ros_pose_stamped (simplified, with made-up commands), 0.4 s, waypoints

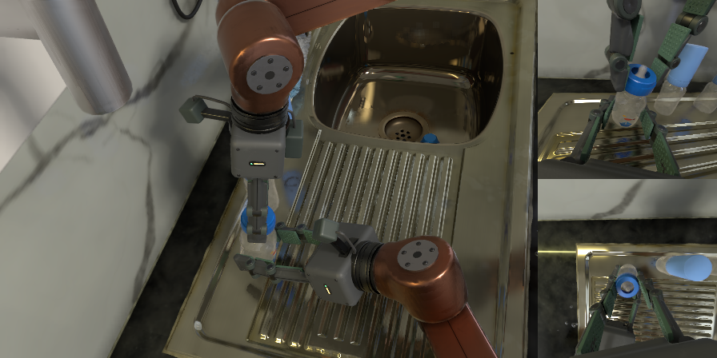R 721 153 980, 15 9 -98, 28 -96 -4, 46. L 729 160 898, 90 -19 -39, -25 -96 -12, 52. Camera 491 534 1578, 30 -57 -77, -94 -30 -15
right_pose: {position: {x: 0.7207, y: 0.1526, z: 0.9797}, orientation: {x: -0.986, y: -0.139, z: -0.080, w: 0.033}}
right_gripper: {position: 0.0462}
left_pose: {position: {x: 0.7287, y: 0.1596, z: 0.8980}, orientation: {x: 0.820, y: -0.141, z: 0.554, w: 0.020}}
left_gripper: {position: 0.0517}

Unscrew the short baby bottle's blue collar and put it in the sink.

right_pose: {position: {x: 0.7148, y: 0.1482, z: 1.0155}, orientation: {x: -0.987, y: -0.139, z: -0.079, w: 0.033}}
right_gripper: {position: 0.0371}
left_gripper: {position: 0.0427}
